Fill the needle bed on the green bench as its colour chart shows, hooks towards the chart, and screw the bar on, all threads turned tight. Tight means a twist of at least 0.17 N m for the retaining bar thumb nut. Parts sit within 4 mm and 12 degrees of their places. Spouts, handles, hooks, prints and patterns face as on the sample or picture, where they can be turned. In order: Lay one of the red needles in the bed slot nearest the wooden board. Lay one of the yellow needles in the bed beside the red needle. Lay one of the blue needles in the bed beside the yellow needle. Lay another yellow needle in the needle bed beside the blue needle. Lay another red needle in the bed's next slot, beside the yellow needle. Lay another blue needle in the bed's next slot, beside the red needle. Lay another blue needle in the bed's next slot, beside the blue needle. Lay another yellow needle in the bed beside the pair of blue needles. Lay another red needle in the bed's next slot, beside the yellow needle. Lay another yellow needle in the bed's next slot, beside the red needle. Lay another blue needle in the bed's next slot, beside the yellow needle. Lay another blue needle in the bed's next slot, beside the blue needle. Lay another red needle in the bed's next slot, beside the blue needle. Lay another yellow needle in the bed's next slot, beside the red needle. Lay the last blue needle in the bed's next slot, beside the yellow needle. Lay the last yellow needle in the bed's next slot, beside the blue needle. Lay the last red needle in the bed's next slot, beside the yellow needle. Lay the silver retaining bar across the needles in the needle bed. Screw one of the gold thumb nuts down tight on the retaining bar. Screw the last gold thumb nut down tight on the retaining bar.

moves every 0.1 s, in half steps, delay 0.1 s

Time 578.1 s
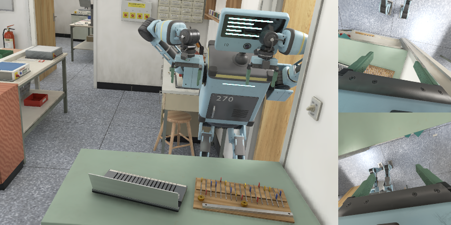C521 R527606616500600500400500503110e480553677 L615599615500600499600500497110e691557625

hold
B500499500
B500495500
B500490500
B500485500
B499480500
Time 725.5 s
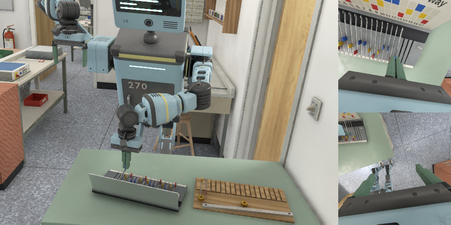C521 R403585579500600500400500510110e363531644 L469669523500600500403500525002e539601558

L486536498
L501522498
hold
hold
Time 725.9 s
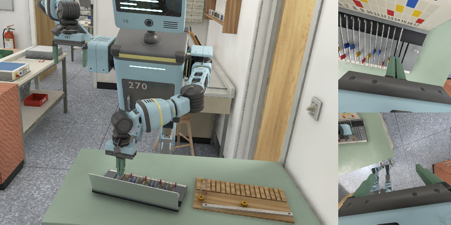C521 R404585579500600500400500510110e363531644 L466675523500600499403500525002e533605560

hold
L500506500498500501500
L499512498496500501500
L499518498494500500500
L499516498493500502500
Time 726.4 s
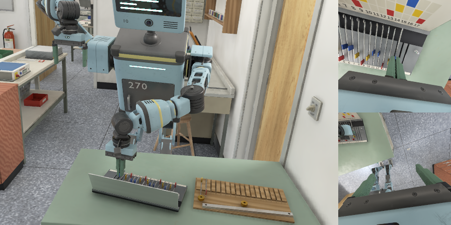C521 R404585579500600500400500510110e363531644 L466677523499600497403500525002e533605560

L501516498
L502514501
L503512505
L502508509
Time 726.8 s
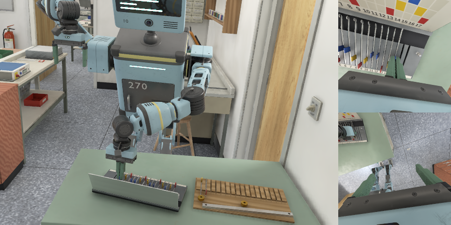C521 R404585579500600500400500510110e363531644 L466680523498600495403500525002e534607560

L502506507504500499500
L501506502507500498500
L499506502507500498500
L499504502505500497500
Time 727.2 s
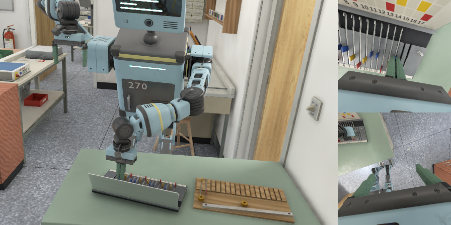C521 R404585579500600500400500510110e363531644 L466682523499600497403500525002e533608560

L499502502504500499500
hold
hold
L500500500500500500510
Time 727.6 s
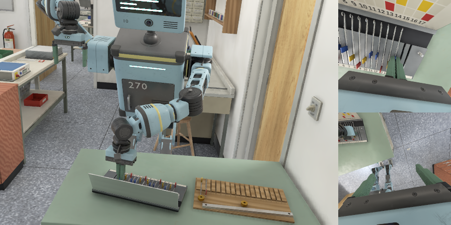C521 R404585579500600500400500510110e363531644 L466682523499600499403499525002e532609561

L500500500500500500506
L500498500
L500484500
L500468500
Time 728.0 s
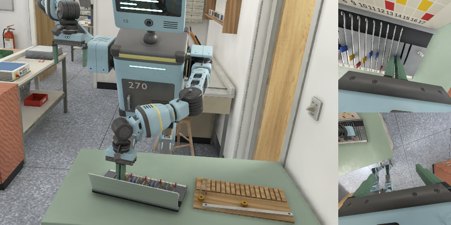C521 R404585579500600500400500510110e363531644 L466682524499600499403499525005e532609561

L502454499
L508448500
L530444503
L556448508501498498500
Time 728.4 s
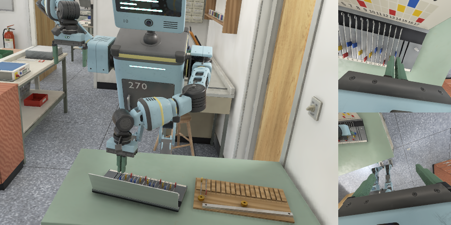C521 R404585579500600500400500510110e363531644 L467672524499600499403499525005e535604559

L588468511501496498500
L610488515500494500500
L622500516502494501500
L624500517502494501500e619488520
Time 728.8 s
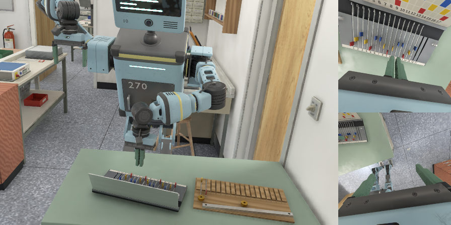C521 R404585579500600500400500510110e363531644 L487666526500600498402500522005e554599558

L624500517501494498500e611484526
L624500517501494498503
L622502518
L624500517500496500503
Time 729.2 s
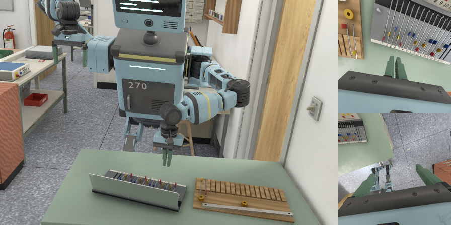C521 R404586579500600500400500510110e363531644 L514666530500600498402500518006e579597563

L624500517501494498500
L620504516501494498500
L602518515500496500500e568496555
L580536512500496500500
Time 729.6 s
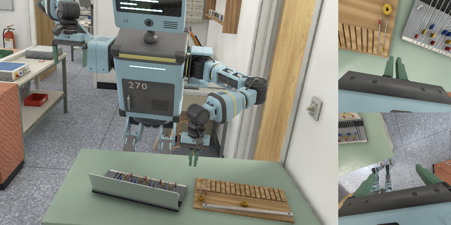C521 R404585579500600500400500510110e363531644 L540666533500600498401501514008e600596576

L546542505
L518538501
L502522499
hold
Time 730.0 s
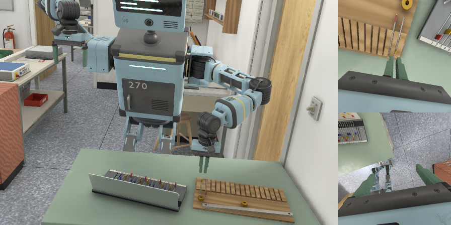C521 R404586579500600500400500510110e363530644 L548674534500600498401501513008e606598582

hold
hold
L499508496
L498518491
L498528491
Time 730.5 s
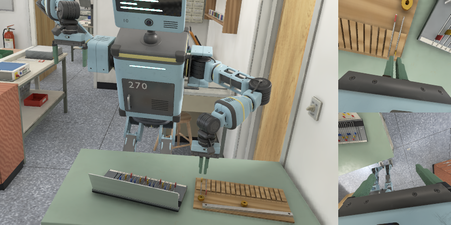C521 R404585579500600500400500510110e363530644 L548675534501600498401501513008e606598582

L498530491
L499526496
L500522500
L500512500
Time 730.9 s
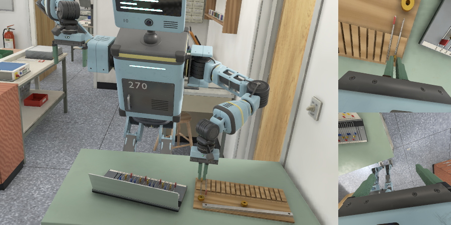C521 R404585579500600500400500510110e363530644 L548681532501600498401501513008e604601580

L500504500500500500492
hold
L500500500
hold
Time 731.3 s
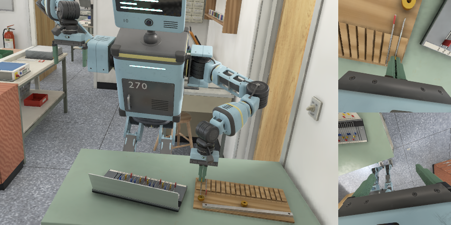C521 R404585579500600500400500510110e363530644 L548683532501600498401501513002e604602580

L500498500
L500484500
L500468500
L498454499
L492446500
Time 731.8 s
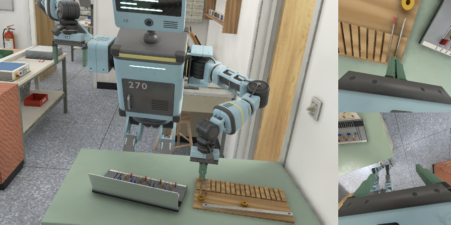C521 R404585579500600500400500510110e363530644 L548678532501600498401501513002e605600581

L470444497500502500500e489474487
L441448496e471476471
L408466494500504500500e445488453
L385488494502506501500e423502442
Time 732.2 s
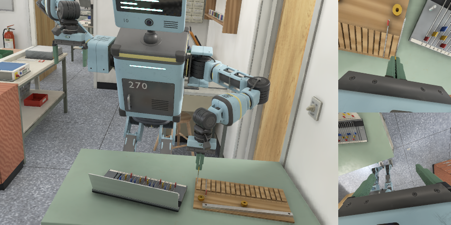C521 R404585579500600500400500510110e363530644 L541668532500600498401501514002e602596578

L374498495502506501500e409508441
L374502495500504500500e403510447
L374500495500504500500e397508454
L374500495499506502500e393508461
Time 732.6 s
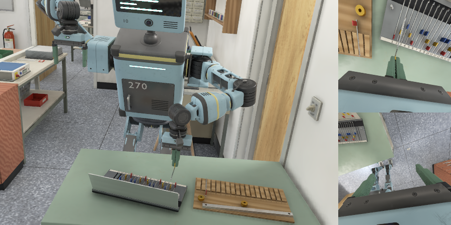C521 R404585579500600500400500510110e363530644 L516666531500600499402501518002e584597566

L374500495499506502500e390508469
L375500493499506502500
L373500495500506500500
L376502496500504500500
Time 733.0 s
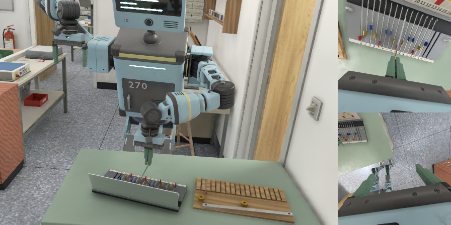C521 R404585579500600500400500510110e363530644 L489666530500600500402500522002e560598559

L393516496499504502500
L416534495498504501500
L453542497
L484538499
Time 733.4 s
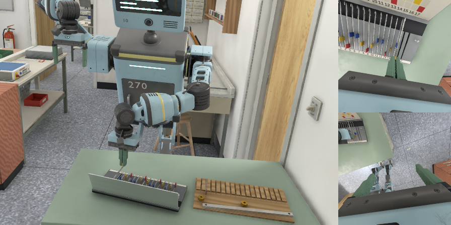C521 R404585579500600500400500510110e363530644 L465670529500600500403500525002e536602559

L499522498
L502508499
hold
hold
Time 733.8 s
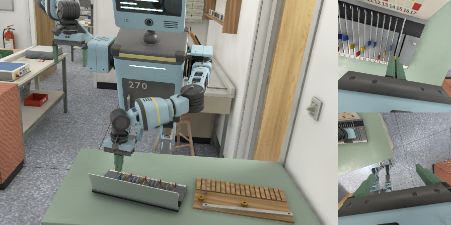C521 R404585579500600500400500510110e363530644 L463675529500600499403500525002e533605560

L501506496498500501500
L499514496495500503500
L499518496493500502500
L501518498494500500500
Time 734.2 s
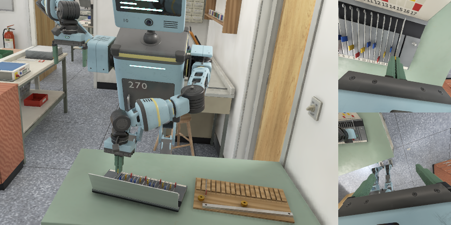C521 R404585579500600500400500510110e363530644 L463677528499600497403499525002e534606560

L501516498
L500516500
L503512505
L504508509
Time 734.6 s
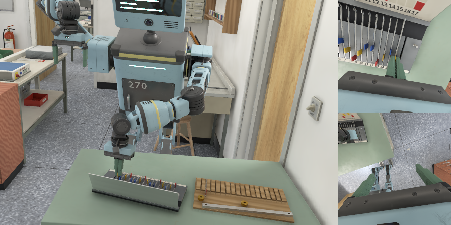C521 R404585579500600500400500510110e363530644 L463680528498600495403500525002e533607560

L502504507502500501500
L501504502506500500500
L499504502509500498500
L499504502507500498500
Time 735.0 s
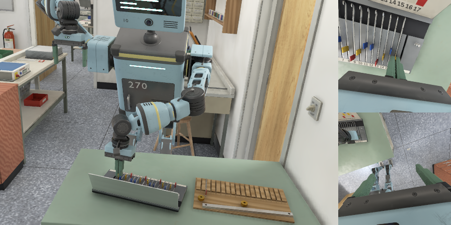C521 R404585579500600500400500510110e363530644 L463681529498600496403499525002e534608560

hold
hold
hold
L501500502501500498510
L501500502501500498506
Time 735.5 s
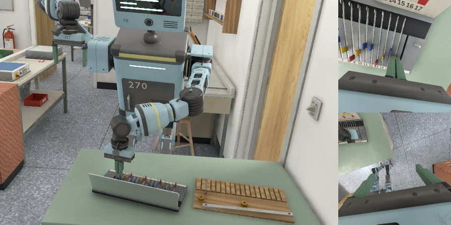C521 R404585579500600500400500510110e363530644 L463682529499600499403499525002e533609561

L499492502
L498476499
L501458498
L504446499
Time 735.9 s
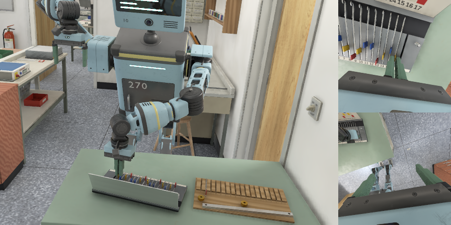C521 R404585579500600500400500510110e363530644 L463679529500600499403500525005e533606560

L522444496
L549446489500498500500
L582460484500496500500
L608480479502496501500
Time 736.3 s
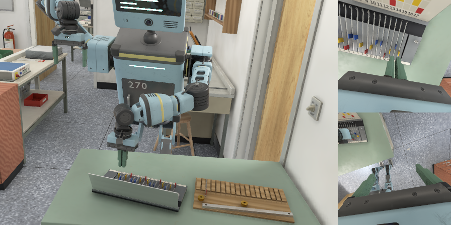C521 R404585579500600500400500510110e363530644 L469668528500600499403500525005e539601558

L623496477502496501500
L628502476500494500500e607488510
L628500476501494498500
L628500476501494498500
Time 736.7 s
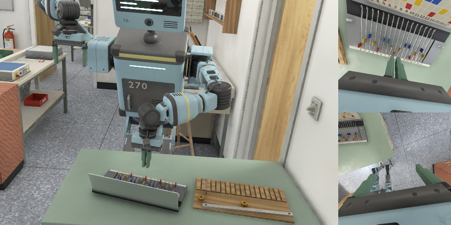C521 R404586579500600500400500510110e363530644 L494666523499600499402500521005e562598559

L628500476
L628500476500496500500
L626500476500494500504
L626502474499494498500
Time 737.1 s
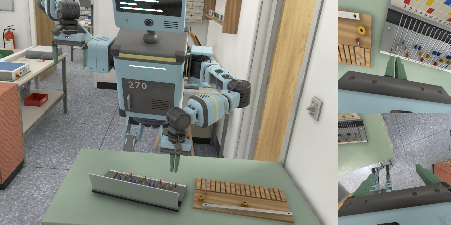C521 R404585579500600500400500510110e363530644 L521666518500600499402500518005e582597565

L617510477499494498500e557494533
L599526483
L570538487500498500500
L535544493
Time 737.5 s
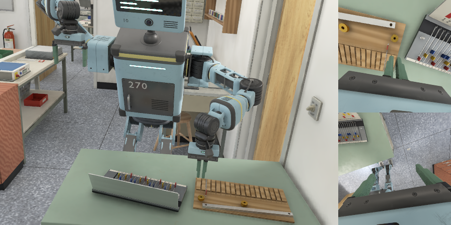C521 R404585579500600500400500510110e363530644 L546668513501600498401501514008e595597572

L509532496
L500514500
hold
L500500500
